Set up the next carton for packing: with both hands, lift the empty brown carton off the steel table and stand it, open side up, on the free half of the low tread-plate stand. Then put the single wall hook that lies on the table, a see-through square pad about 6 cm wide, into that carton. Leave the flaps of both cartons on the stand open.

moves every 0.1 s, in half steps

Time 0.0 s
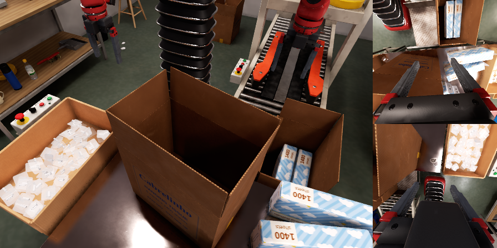C548 R433612424500600500410500544080e417549470 L580612403500600500590500456080e542549434

R499498504 L499496504
hold
L504494501500502498500
L508490497501504494500
L515484492500508488500
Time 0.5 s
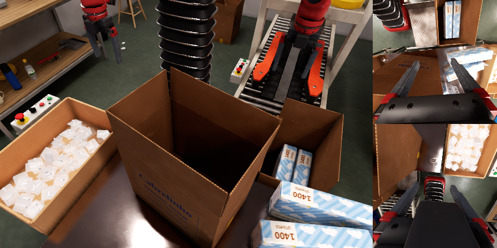C548 R434612424500600500410500544080e417549470 L581611403502600501589499455080e543549434

L522476487501512482500
L529470482501518478500
L534464477504522474500
L539460471505526468500
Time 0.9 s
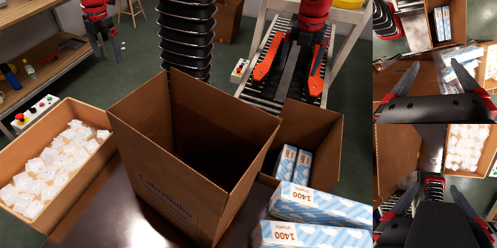C548 R433612424500600500410500544080e417549470 L586607399514599501584489447080e541549431

L539458465507528465500
L538456459509532463500
Re501498494 L531454452512536461500e473518462
Re503498496 L528454447512542459500e471528461
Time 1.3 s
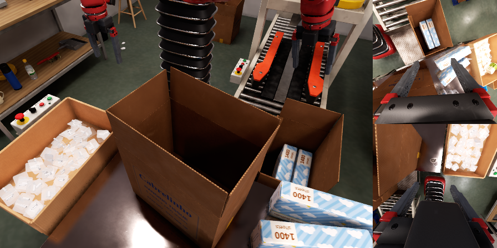C548 R433612424500600500410500544080e417549470 L592600392534594502569477432080e538549426

Re501498494 L521458440514546458500e467542463
Re501500494 L511468437516548458500e465548465
L502474432518550460500e464552467
L490484430520552462500e464558471
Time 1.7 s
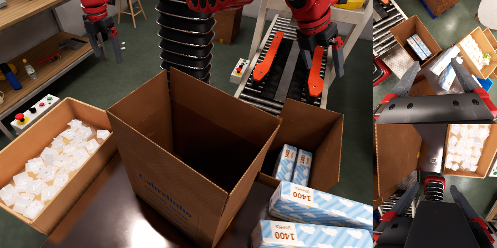C548 R434612424500600501410500544080e417550470 L594594381554584499543472414080e533556421

L480496430522554463500e461568474
Re501496494 L470504431521554467500e462570482
Re501496496 L461516436520554471500e461572488
Re501498494 L452526443522554475500e464574497
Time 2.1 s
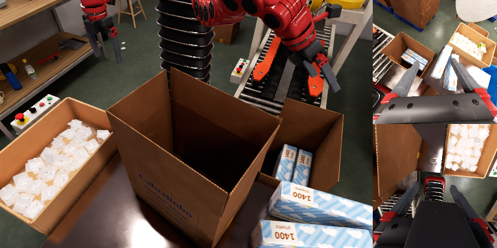C548 R433612424500600500410500544080e417549470 L589596370567574490510478403080e527566417

L445532448519554479500e465570505
L440538457519552482500e466570511
L436540465516550486500e465566515
L433542472516548490500e469556522
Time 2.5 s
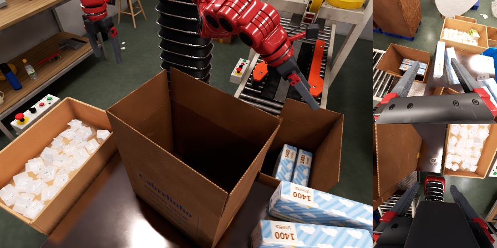C548 R433612424500600500410500544080e417549470 L579602362569569478480489403080e521578419

L434538480513544494500
L435536487512542498500
L440532495508538501500e475534531
L443524500506534503500e479524531
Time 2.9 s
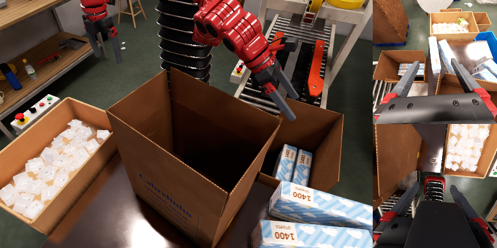C548 R433612424500600500410500544080e417549470 L569608359564569467458495409080e516585423

L449522507505530505500e481518534
L454516510503526505500e484512530
L462508511501524506500e486508528
L468506512501520506500e488506527
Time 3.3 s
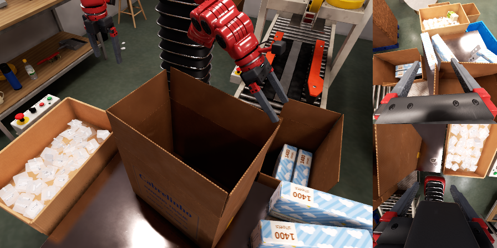C548 R433612424500600500410500544080e417549470 L562611360557571459445496417080e513588429

L474504512501518506500e493502521
L478500513501514504500e493498519
L482498512499510504500e496496516
L488496510499508504500
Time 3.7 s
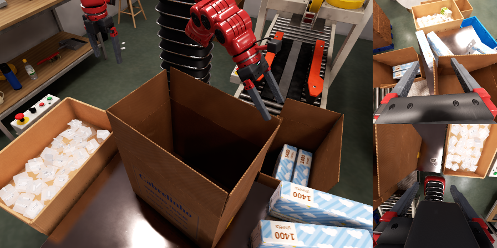C548 R434612424500600500410500544080e417549470 L559612362551573455439494421080e511588432

L491498509
hold
L495498505
hold
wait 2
